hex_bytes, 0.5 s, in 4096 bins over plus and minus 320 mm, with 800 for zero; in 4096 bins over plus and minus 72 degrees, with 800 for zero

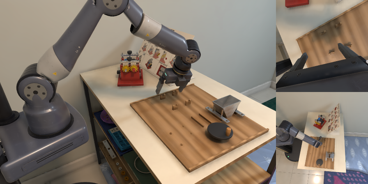R 126 471 805, -25 91 33, 93 13 33, 106. Base. Camera 1423, -2 51 86, 100 3 0

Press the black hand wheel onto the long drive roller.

50493C6DB8124BF91E09E800800800
